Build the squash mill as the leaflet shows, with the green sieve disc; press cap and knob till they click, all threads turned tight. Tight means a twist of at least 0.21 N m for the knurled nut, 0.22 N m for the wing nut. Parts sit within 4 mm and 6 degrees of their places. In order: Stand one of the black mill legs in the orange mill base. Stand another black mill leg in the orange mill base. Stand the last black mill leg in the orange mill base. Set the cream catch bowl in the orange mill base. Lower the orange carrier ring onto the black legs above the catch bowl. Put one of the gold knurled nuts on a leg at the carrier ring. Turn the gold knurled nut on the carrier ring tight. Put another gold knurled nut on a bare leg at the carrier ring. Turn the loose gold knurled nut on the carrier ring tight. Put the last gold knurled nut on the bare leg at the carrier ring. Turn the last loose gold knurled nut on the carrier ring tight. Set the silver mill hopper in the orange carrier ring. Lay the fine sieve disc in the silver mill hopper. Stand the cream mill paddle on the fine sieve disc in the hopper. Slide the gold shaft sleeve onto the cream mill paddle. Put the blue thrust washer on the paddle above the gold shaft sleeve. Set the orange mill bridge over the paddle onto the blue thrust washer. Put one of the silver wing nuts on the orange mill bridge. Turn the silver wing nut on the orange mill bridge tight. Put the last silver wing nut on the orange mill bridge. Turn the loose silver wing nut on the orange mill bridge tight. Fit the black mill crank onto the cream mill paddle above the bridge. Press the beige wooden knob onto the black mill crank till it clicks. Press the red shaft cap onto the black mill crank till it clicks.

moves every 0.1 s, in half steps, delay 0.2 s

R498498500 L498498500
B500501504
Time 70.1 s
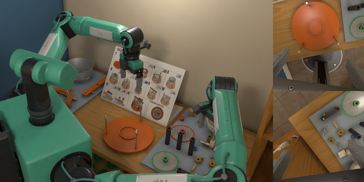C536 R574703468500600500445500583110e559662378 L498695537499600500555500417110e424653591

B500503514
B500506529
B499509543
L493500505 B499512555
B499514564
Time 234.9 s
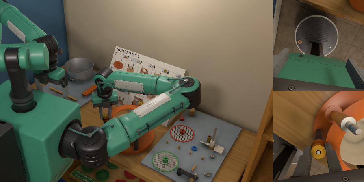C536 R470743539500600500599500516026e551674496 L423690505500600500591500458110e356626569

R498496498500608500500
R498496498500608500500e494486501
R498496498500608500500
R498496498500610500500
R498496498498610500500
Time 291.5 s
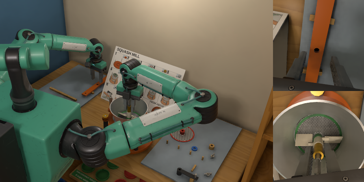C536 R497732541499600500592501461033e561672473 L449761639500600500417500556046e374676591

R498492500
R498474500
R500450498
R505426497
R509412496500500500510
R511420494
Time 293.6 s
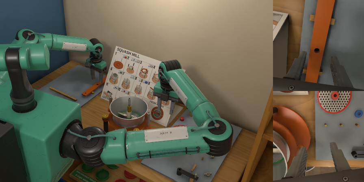C536 R541728528499600500592501461044e567681438 L449761639500600500417500556046e374676591

R576568476
R576566476
R576566476502500498500
R572566477e498514479
R559562481e499508494
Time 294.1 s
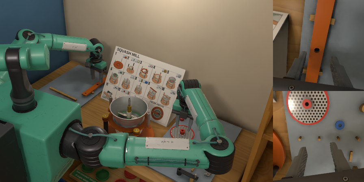C536 R560744522499600500592501461044e567687430 L449761639500600500417500556046e374676591

R539554487500502498500
R518542493
R505530497500500498500
hold
R498502500
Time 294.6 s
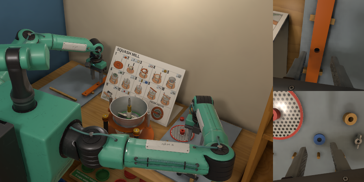C536 R573760518499600500592501460044e567690426 L449761639500600500417500556046e374676591

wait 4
R496496499
R494494499
hold
hold
R498498500
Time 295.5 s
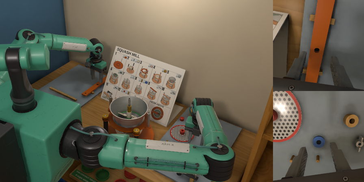C536 R573762518500600500592500460044e567691426 L449761639500600500417500556046e374676591

hold
R498510500
R500526498
R500534498
R498530498
R498522500
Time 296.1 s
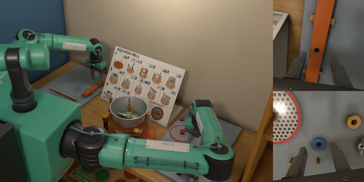C536 R574765518500600500592500460044e567691427 L449761639500600500417500556046e374676591

R498516500
R498508500
R496502499
R496498499500500500460
R496498497500500500460
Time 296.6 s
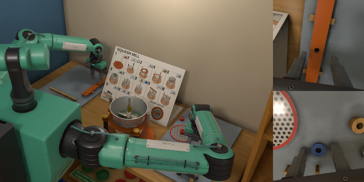C536 R574770519500600500592500460044e567693428 L449761639500600500417500556046e374676591

R498498500500500500465
R498498500
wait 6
R498500498
hold
hold
R494480499
R487460502
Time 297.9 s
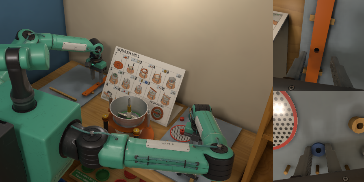C536 R574770519500600500592500460025e567693428 L449761639500600500417500556046e374676591

R470436508
R449422512
R433418518e501478515
R427422518e502472523
R425424520e503476529
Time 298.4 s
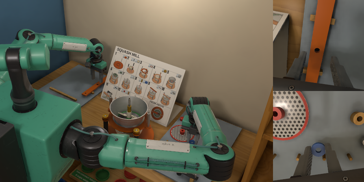C536 R568759520500600500592500460025e567691427 L450761639500600500417500556046e374676591

R425424520e502476533
R425424520e502478541
R423422520e499472545
R423424520
R423424520
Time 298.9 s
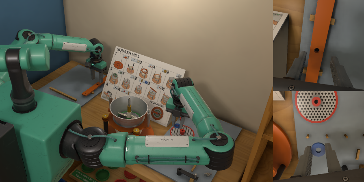C536 R550739526501600500592500460025e568685434 L449761639500600500417500556046e374677591

R424422522
R425426520
R421430521
R416432522
R412436522
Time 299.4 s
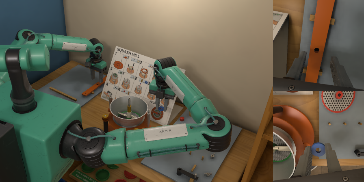C536 R531720531500600500592500460025e567676446 L449761639500600500417500556046e374677591

R412442522e477448567
R412446522e475452568
R416450522500498500500e471454568
R430468517
R446486514
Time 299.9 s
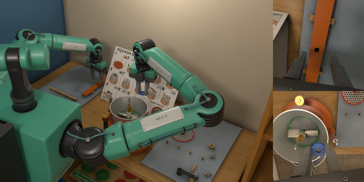C536 R507703538501600500592499460025e560662466 L449761639500600500417500556046e374676591

R468506508
R485518501
R496516497
R498506498
hold
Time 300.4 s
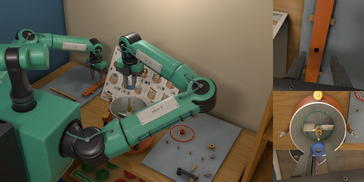C536 R497702541501600500592499461025e558660472 L449761639500600500417500556046e374676591

hold
R496514499
R498532498502500500500
R498540498
R500536498
R496528497
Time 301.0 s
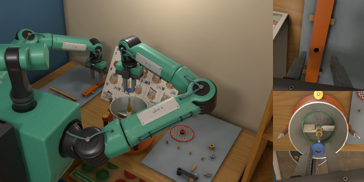C536 R497707541501600500592500461025e558661472 L449761639500600500417500556046e374676591

R496520497
R498512498
R498510498
R498510500
R498510500
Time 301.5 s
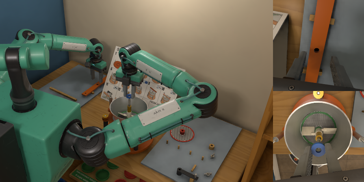C536 R497714541500600501592500461025e559665472 L449761639500600500417500556046e374676591

R498510498
R498510498
R498506498
hold
hold
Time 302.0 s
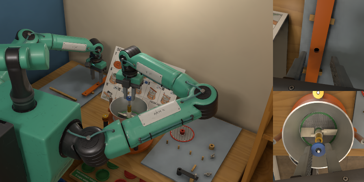C536 R497717541500600501592500461025e560666472 L449761639500600500417500556046e374676591

R498518500
R498536498e501510504
R498540498
R498528498500502498500
R496520499
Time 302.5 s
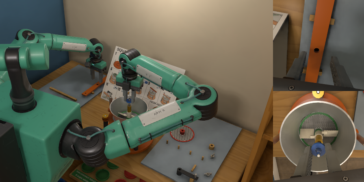C536 R497722541500600501592500461025e560668472 L449761639500600500417500556046e374676591

R496514499
R498508498
hold
hold
hold
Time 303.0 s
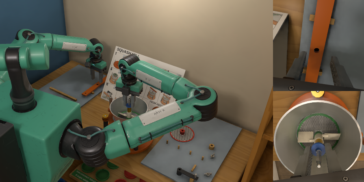C536 R497727541501600501592499460025e560669473 L449761639500600500417500556046e374676591

R498500500500500500520
hold
hold
hold
L499504496
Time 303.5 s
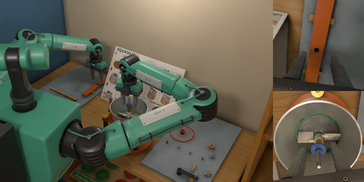C536 R497727541501600501592500460045e560670473 L449761639500600500417500556046e374676591

L500518490
R498498498 L500528488
L500526492
L499520496
L498516498
